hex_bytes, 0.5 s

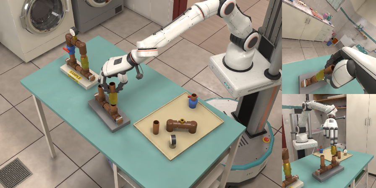R -127 1169 1177, -8 99 6, -99 -9 11, 20, tips 21 47 175, 33 88 178, 9 89 177, -14 60 80, -31 60 72. Base. Camera 1397, 0 71 70, 100 0 0

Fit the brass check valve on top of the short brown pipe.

81780690A7CE7CD7FDF738037F3808800800800800800800800800800800800800800800800
